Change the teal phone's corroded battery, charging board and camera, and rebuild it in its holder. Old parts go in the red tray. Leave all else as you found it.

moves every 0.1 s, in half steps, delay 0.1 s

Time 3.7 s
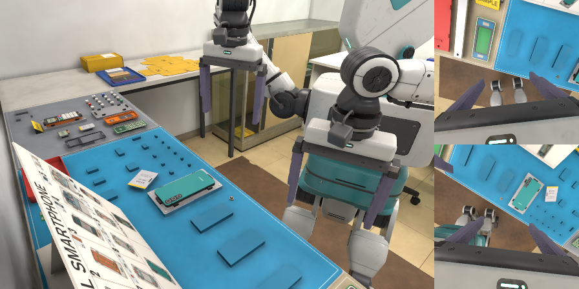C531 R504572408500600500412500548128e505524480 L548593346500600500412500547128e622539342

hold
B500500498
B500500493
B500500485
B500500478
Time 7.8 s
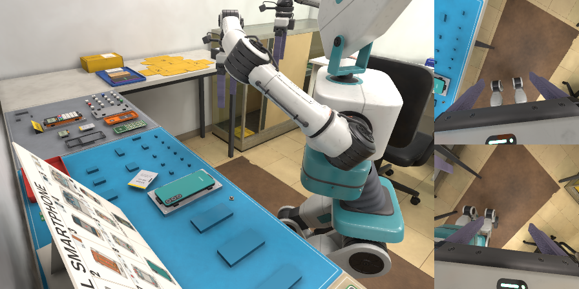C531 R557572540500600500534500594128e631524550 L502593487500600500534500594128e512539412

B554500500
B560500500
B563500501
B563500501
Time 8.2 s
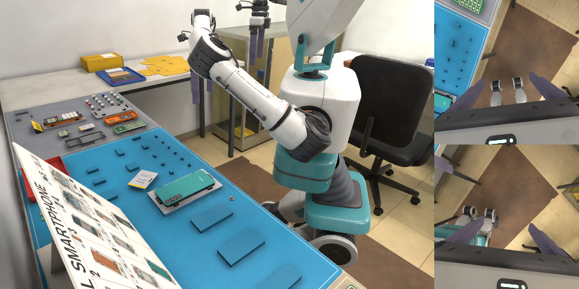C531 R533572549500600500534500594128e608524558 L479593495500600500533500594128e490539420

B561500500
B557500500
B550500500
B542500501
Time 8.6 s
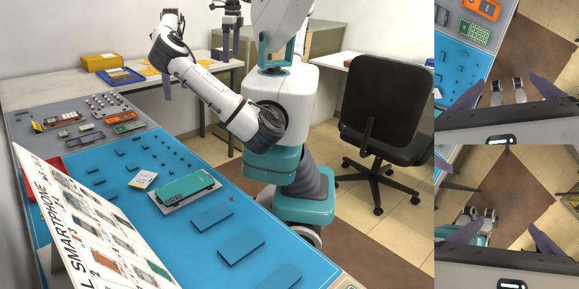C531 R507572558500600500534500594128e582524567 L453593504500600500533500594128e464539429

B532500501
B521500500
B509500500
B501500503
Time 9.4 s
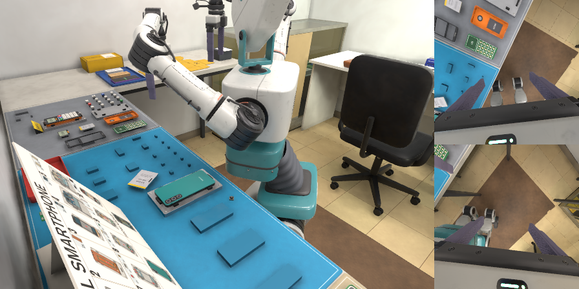C531 R493572560500600500530500595128e565524573 L440593504500600500530500595128e451539432

B501500537
B500500543
B500500549
B500500554
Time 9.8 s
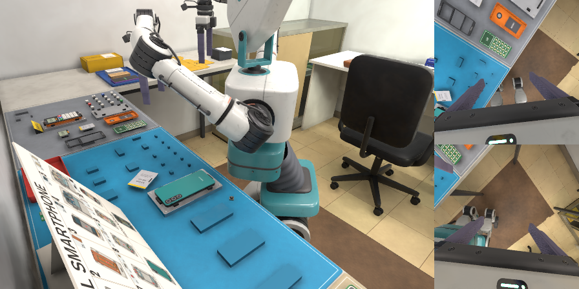C531 R481572553500600500518500598128e552524574 L436593492500600500518500598128e454539422

R499500499 L499500499 B500500559
B500500564
B500500568
B500500572
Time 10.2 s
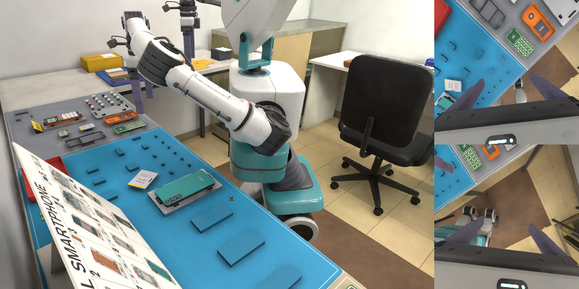C531 R464572540500600500500500600128e532524574 L432593471500600500499500600128e463539407

B500500575
B500500578
B500500580
B500500581
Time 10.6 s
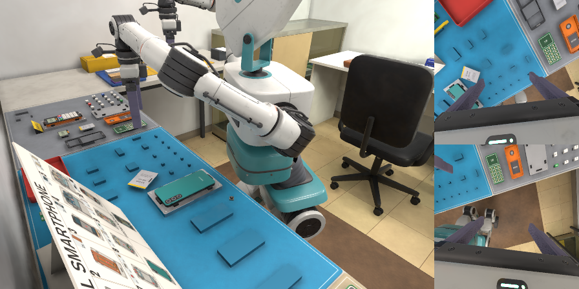C531 R448572520500600500476500597128e506524569 L433593445500600500476500597128e478539390

B500500582
B500500582
R499500499 B500500581
B500500580
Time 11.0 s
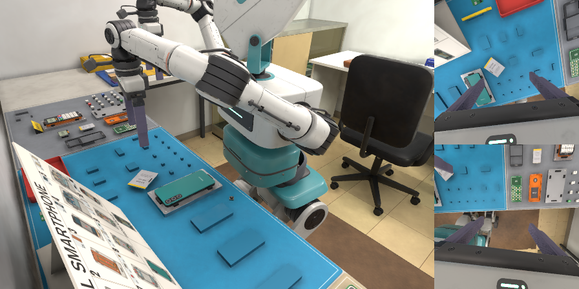C531 R436572494500600500452500588128e480524556 L440593418500600500452500588128e498539376

R500500500 B500500579
B500500576
B500500573
B500500570
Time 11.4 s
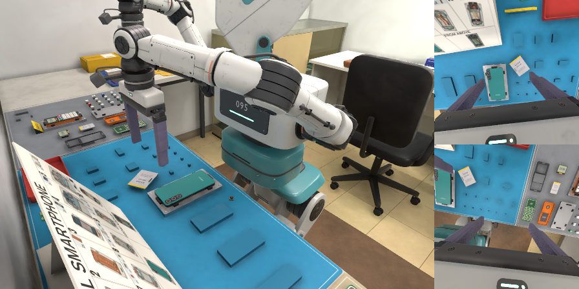C531 R432572468500600500432500574128e458524538 L454593395500600500432500574128e520539368

B500500566
B500500561
B500500555
B500500550
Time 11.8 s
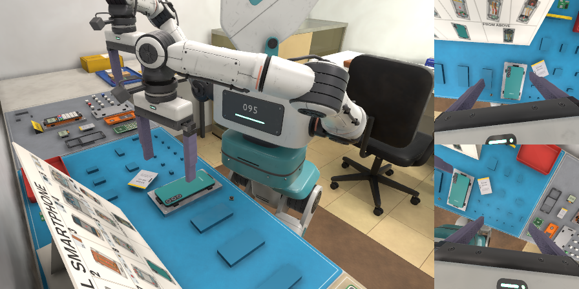C531 R433572446500600500419500559128e444524520 L469593379500600500419500559128e540539365

R500500503 B500500545
B500500539
L499500501 B500500532
B500500525
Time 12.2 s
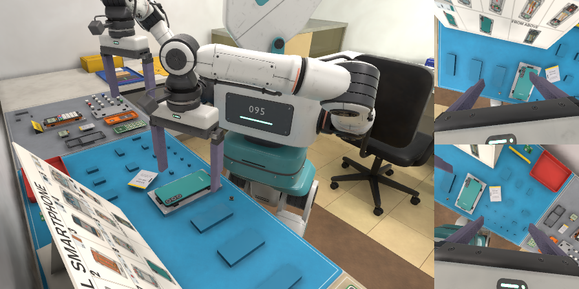C531 R436572432500600500412500548128e437524505 L480593370500600500412500547128e553539366

B500500518
R499500501 L499500501 B500500511
hold
hold
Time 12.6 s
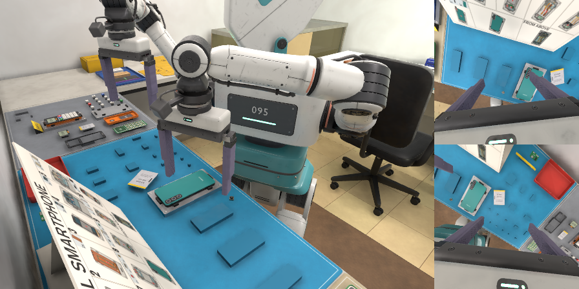C531 R437572427500600500410500543128e434524499 L485593367500600500410500543128e559539367

hold
hold
L511500497
L524498493
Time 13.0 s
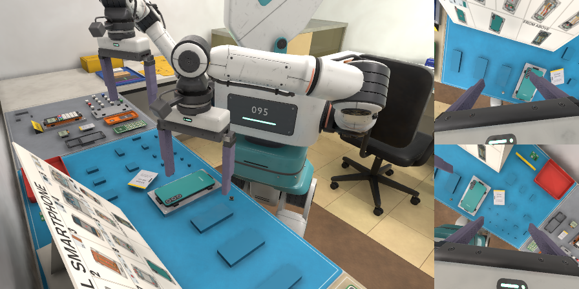C531 R437572427500600500410500543128e434524499 L485593367500600500410500543128e559539367

L545494486
L564492482
L581490477
L589490474
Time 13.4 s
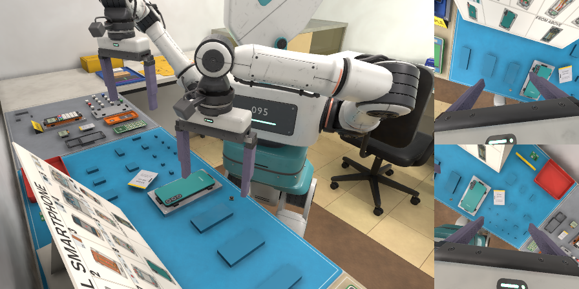C531 R437572427500600500410500543128e434524499 L496592364500600500410500543128e568538363

L592490474e588498484
L592490474e586500491
L592490474e586506494
L592492474e583510497
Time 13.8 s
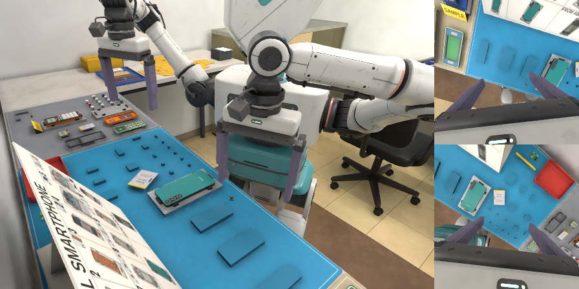C531 R437572427500600500410500543128e434524499 L517590358499600500410499543128e588538359

L592492474e582514501
L591490476e578516505
L584490477e569516508
L572492480
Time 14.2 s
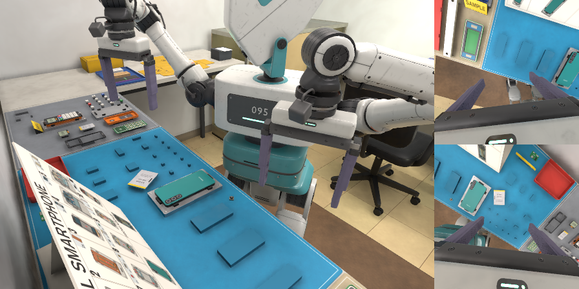C531 R437572427500600500410500543128e434524499 L537588352499600500410499543128e607541360

L551496486
L528496492
L513498496
hold
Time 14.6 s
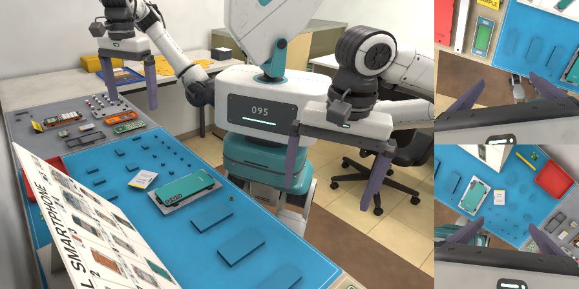C531 R437572427500600500410500543128e434524499 L547587350500600500410500543128e617544361

hold
hold
hold
R497500503499502499500
R493500504497506497500
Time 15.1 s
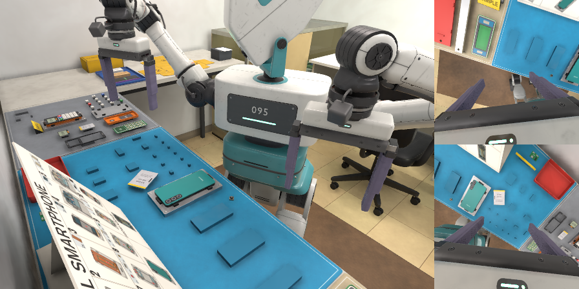C531 R437572427500600500410500543128e434524499 L547587350500600500410500543128e617544361

R487502507494510497500
R484502510492512494500
R481502513490516493500e491524531
R479506512487520490500e493528535
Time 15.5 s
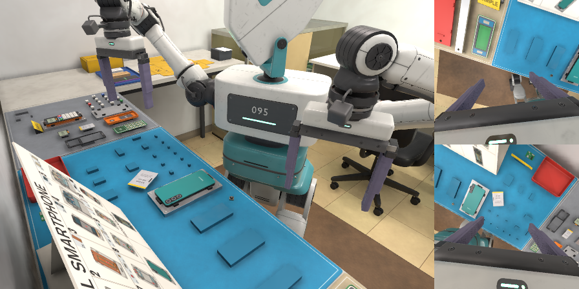C531 R434573429504600495414506551128e432527503 L547587350500600500410500543128e617544361

R479508512487522487500e487536538
R476512512486522486500e481544538
R477516511486524483500e478554538
R480520508485524479500e477562534
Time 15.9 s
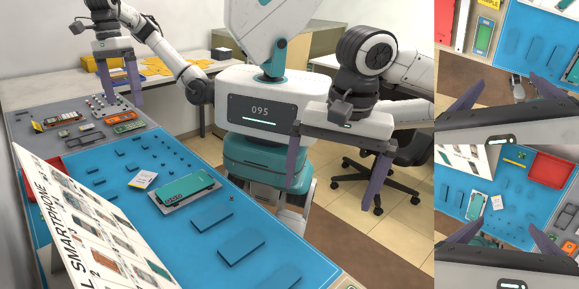C531 R429575431512598482425521563128e429536511 L547587350500600500410500543128e617544361

R482524501485522479500
R489528494485522476500
R496530487488520473500
R503530477488516473500e467578501
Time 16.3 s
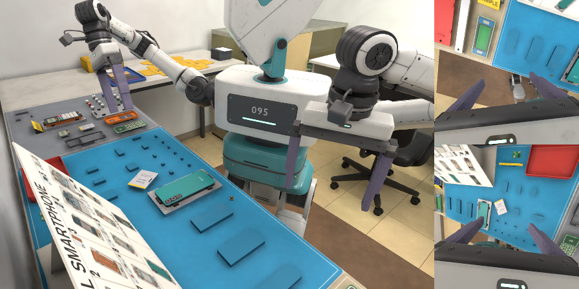C531 R426580431526591467443542571128e424551518 L547587350500600500410500543128e617545361

R510530468490512473500e462582487
R522530459492508472500e464576474
R533526451495504472500e465570464
R543522447499498476500e464564449
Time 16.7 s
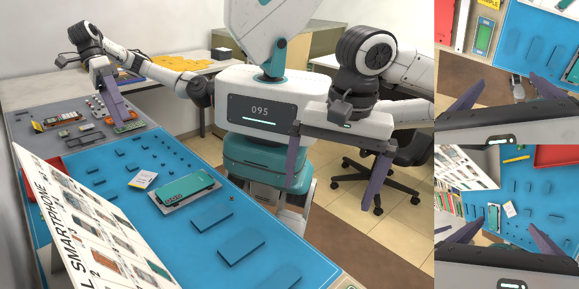C531 R429587423542581458460558571128e416568516 L547587350500600500410500543128e617544361

R552522447503494480500e465556436
R560522450506490483500e468542430 Le501498501
R566518453509488489500e471526425
R576514451511484494500e473516412
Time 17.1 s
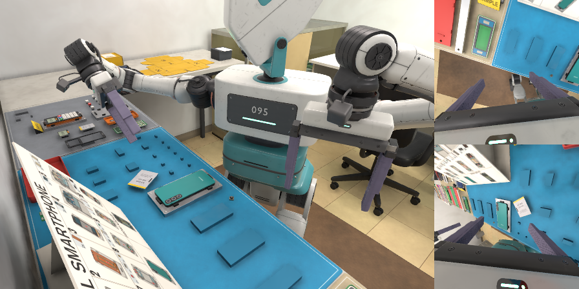C531 R441592412555575463465561571128e409580503 L547587350500600500410500543128e617544361

R574514456513484499500e481500412 Le500498500
R570510465513486504500e485488419
R568508473513486510500e494476422 Le499498501
R564510477513488513500e499466428
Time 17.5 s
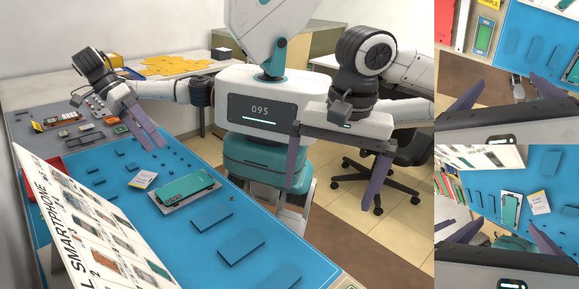C531 R457594403558579478456553573128e404581483 L547587350500600500410500543128e617544361

R557512481513490516500e504464432
R548512486511492520500e509454438
R540512489511494523500e512450446
R533512493508496523500e516452451
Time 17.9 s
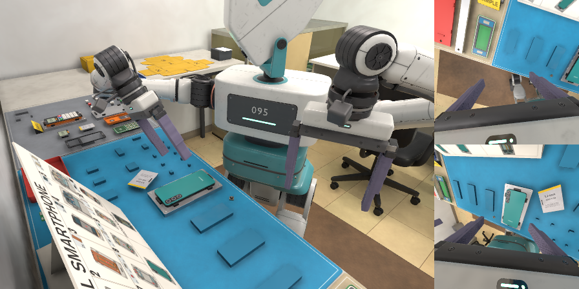C531 R469597399547588490444538573128e405572467 L547587350500600500410500543128e617544361

R526512495507498521500e517456458
R518512496507500521500e517456466
R511510497505500520500e519458473
R507508499504500516500e517464480
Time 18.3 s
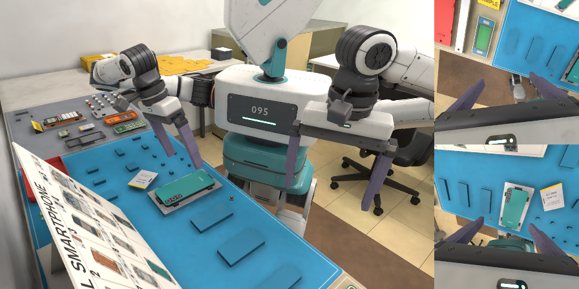C531 R475600398531595497438523575128e409562457 L547587350500600500410500543128e617544361

R504506499503500514500e513474485
R503504500503500511500
R503504500501502507500e509484494
hold
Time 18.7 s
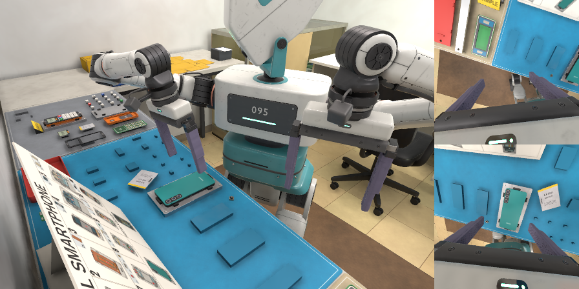C531 R476601398521598499436515575128e412556453 L547587350500600500410500543128e617544361

R500500500
R497500500500500500500
hold
R500500500
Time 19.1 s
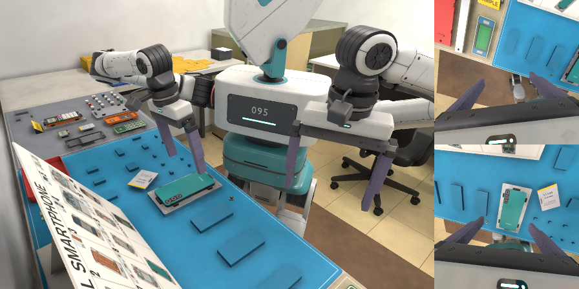C531 R475601398521598499436514576128e413554453 L547587350500600500410500543128e617544361

R500502500501500501460
R500506500501500504460
R499512499500502508460
R496520499500504514500
R494530500501504518500
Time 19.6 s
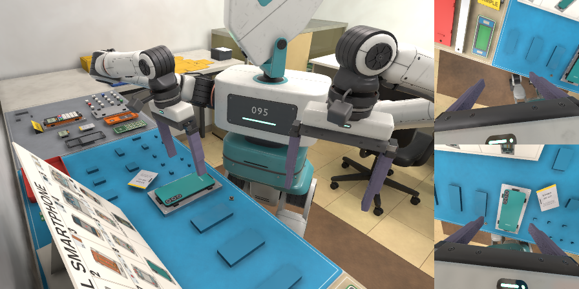C531 R475603398517598499436512576128e413554452 L547587350500600500410500543128e617544361

R493536499503504520469
R494538497501506518500
R496536499500504514500
R497532500e503502492
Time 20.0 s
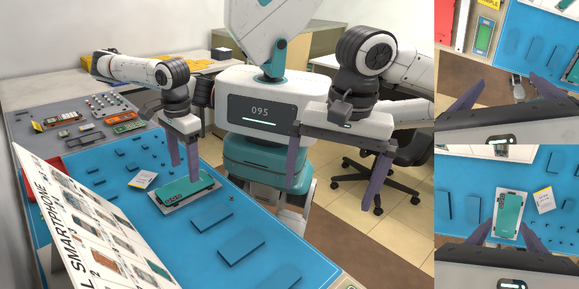C531 R474610397503600500438502579080e416552447 L547587350500600500410500543128e617544361

R499528501500500503500e500502497
R500522500
hold
R500502500
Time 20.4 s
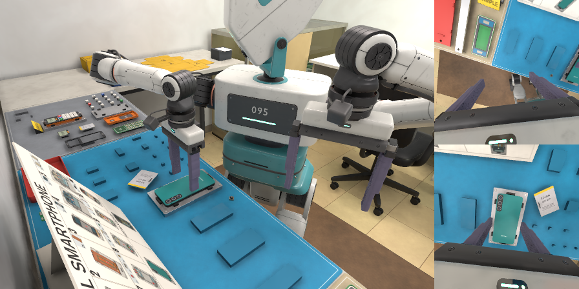C531 R474617397499600500439500579080e416553445 L547587350500600500410500543128e617544361

hold
hold
R500512500
R499522499
R499520499501502499500
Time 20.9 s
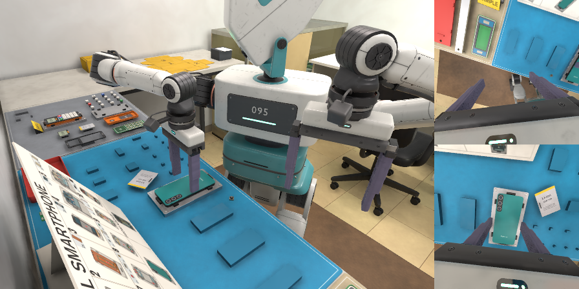C531 R474618397499600500439500579080e416553445 L547587350500600500410500543128e617544361

R500514500
R500508500
hold
hold
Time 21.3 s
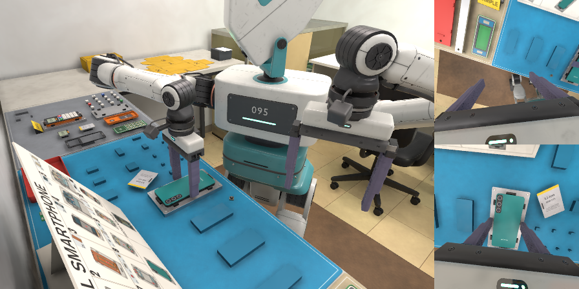C531 R473621397500600501439500580080e416555445 L547587350500600500410500543128e617544361

R500500500500500500485
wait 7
R500498500
R500494500
R500490500
R500486500
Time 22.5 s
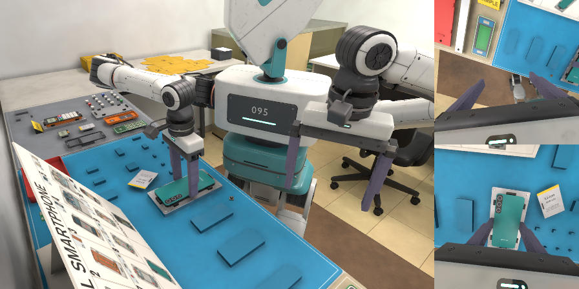C531 R473621397500600501439500579073e416555445 L547587350500600500410500543128e617544361

R500480500
R501484499
R504488493
R507490487
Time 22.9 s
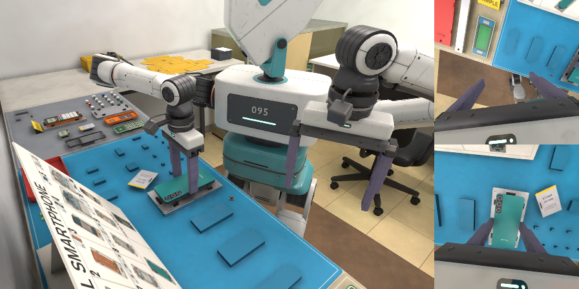C531 R473618397500600500439500580073e416554445 L547587350500600500410500543128e617544361

R512494480
R513498476
R509500483
hold
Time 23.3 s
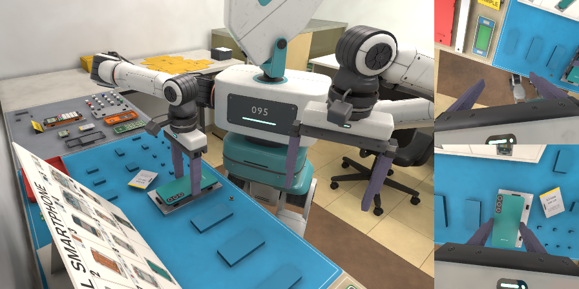C531 R476617393500600501439499579073e418553441 L547587350500600500410500543128e617544361

hold
hold
R494500514
R487502527
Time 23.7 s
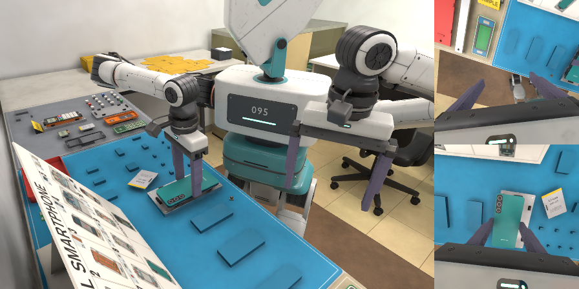C531 R476617392500600500439500580073e419553441 L547587350500600500410500543128e617544361

R487506524
R491510517500498500500
R496512507e496498510
R499514501e497502503
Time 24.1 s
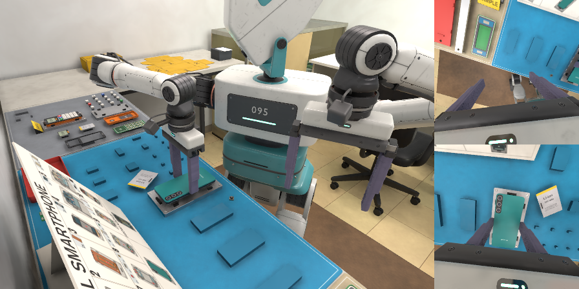C531 R474619397500600500439500579073e416555445 L547587350500600500410500543128e617544361

R500516500e499506499
R500520500
R500524500
R500534500
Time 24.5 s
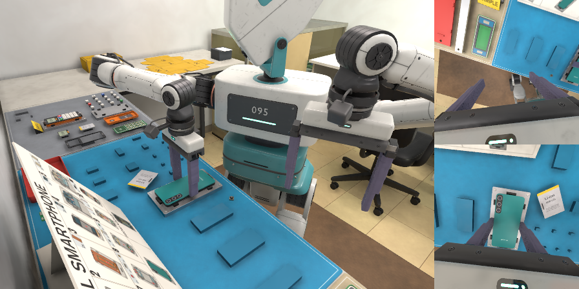C531 R473621397500600500439500579073e416555445 L547587350500600500410500543128e617544361

R501534501
R501532501
R501522501
R500510500
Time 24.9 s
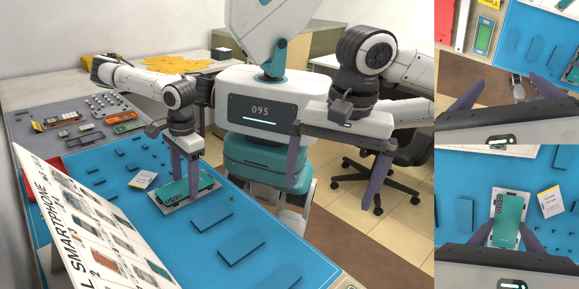C531 R473621397499600499439500579073e416555445 L547587350500600500410500543128e617544361

R500500500
R500494500
R500488500
R500484500
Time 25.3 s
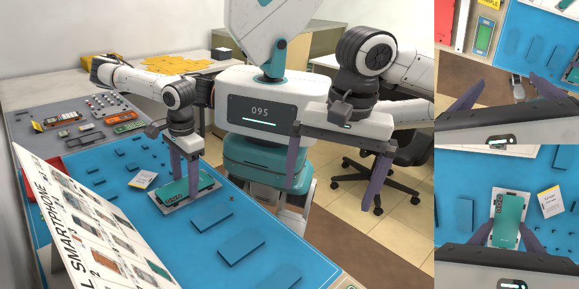C531 R473621397500600500439500579073e416555445 L547587350500600500410500543128e617544361

R500478500
R501474499
R504488496
R507494487
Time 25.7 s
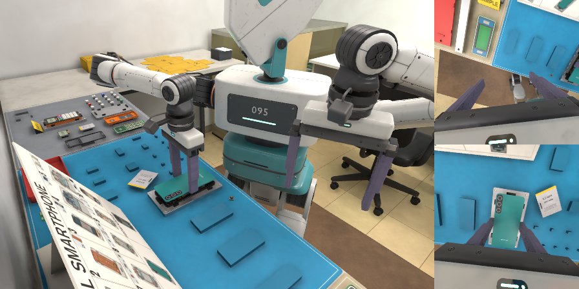C531 R474618397500600500439500579073e416554445 L547586350500600500410500543128e617544361

R512496480
R513498476
R509500483
hold
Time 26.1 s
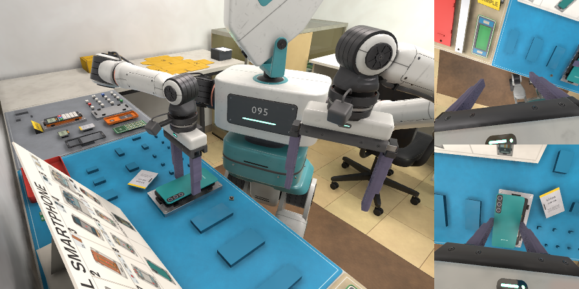C531 R476617393500600501439500579073e418553441 L547587350500600500410500543128e617544361

hold
hold
R506502489500500500505
R514502475e517492478
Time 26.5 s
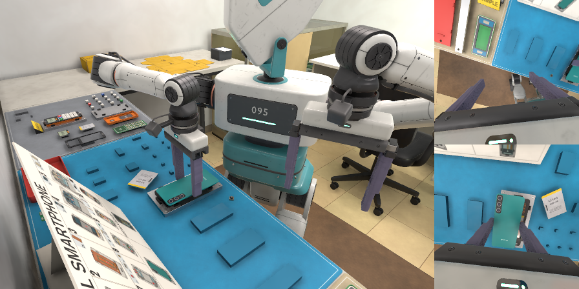C531 R476617392500600500439500579073e419553441 L547587350500600500410500543128e617544361

R527502451e532490458
R539502428e545494440
R542504420
R541506424
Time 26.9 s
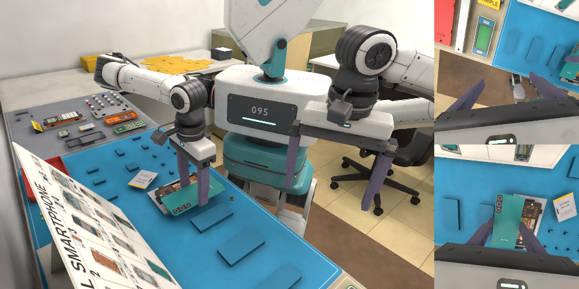C531 R482617382500600501439499579073e426552431 L547586350500600500410500543128e617544361

R529516447
R515526469
R506528486
R501526496
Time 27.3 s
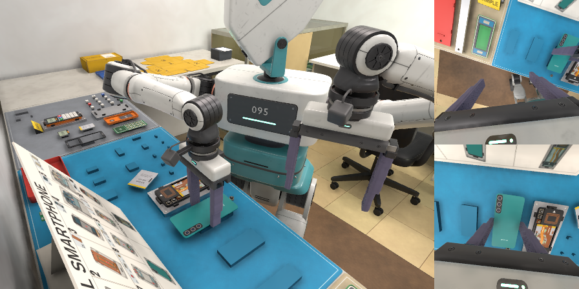C531 R488621370500600501439499579073e434554421 L547587350500600500410500543128e617544361

R500516500
hold
hold
hold
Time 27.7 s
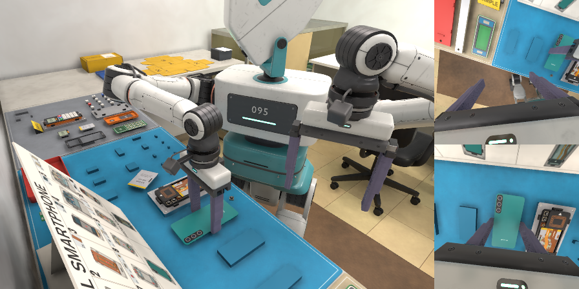C531 R488624369500600500439500579073e434556421 L547587350500600500410500543128e617544361

R500500500500500500510
R500500500500500500506
hold
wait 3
R500494500
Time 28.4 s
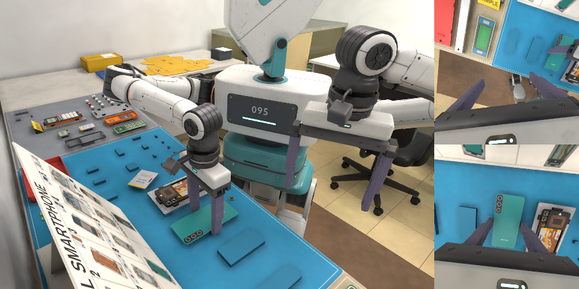C531 R488624369500600500439500579079e434556421 L547587350500600500410500543128e617544361

R500482500500502500500
R496474504500510500473
R489470511500522500500
R477476520500540500500
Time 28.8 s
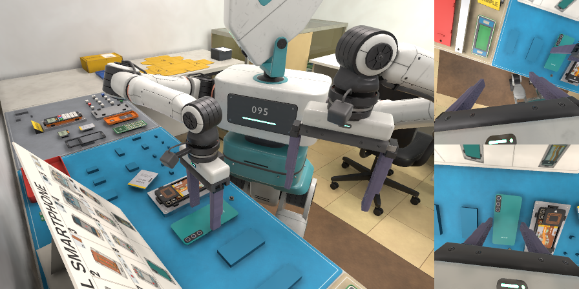C531 R488620370500600500443500582079e434554422 L547587350500600500410500543128e617544361

R464490526500558500500e474480536
R459500532500568500500
R457502533500572500500
R456502535500572500500
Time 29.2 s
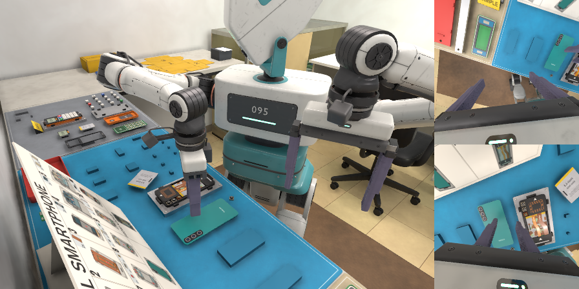C531 R480618376500600500485500599052e428550429 L547587350500600500410500543128e617544361

R456500535500572500500
R459500535501574499500e475490546
R459502535501574499500e480488548
R459502532501570501500
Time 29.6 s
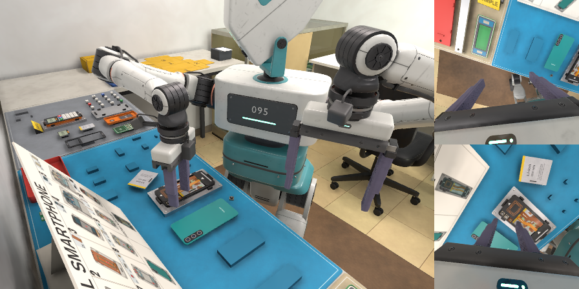C531 R470618384501600500541500591052e421549440 L547587350500600500410500543128e617544361

R461500529501564501500
R470500524500552500500
R480502517500534500500
R489500508500518500500
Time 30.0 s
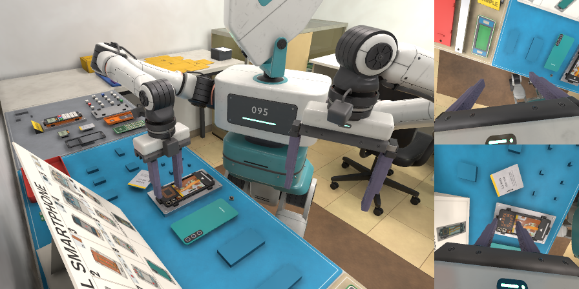C531 R463619390500600499576500565052e417548449 L547587350500600500410500543128e617544361

hold
R500500500501502501500
hold
hold
